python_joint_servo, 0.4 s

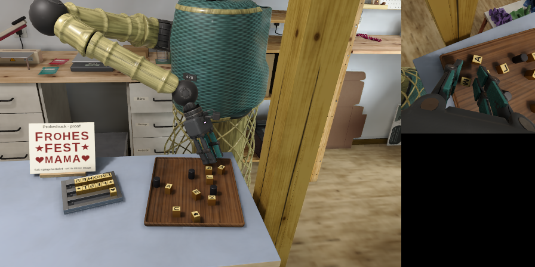R joints 105 12 65 129 -113 -39 -137, 433 225 889, 3 50 -87, 100 -8 -1, 34. Torso joints 630. Base. Camera 1269 607 1460, -79 -40 -47, -48 88 4
arm.servo_j([1.839, 0.210, 1.142, 2.258, -1.969, -0.683, -2.395])
arm.gripper.move(0.034)
torso.move(0.630)
base.move(0.000, 0.000, 0.000)

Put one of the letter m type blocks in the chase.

arm.servo_j([1.837, 0.209, 1.140, 2.259, -1.976, -0.684, -2.390])
arm.gripper.move(0.000)
